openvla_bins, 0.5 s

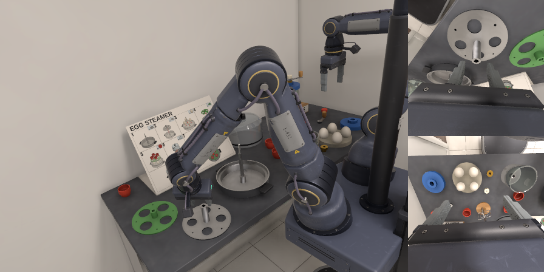R 525 -214 1161, 15 88 44, -77 39 -51, 110. L -10 210 904, 22 56 80, -97 5 23, 44. Camera 688, -15 -88 -44

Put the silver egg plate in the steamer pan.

128 128 128 128 128 128 255 134 143 150 129 129 131 10
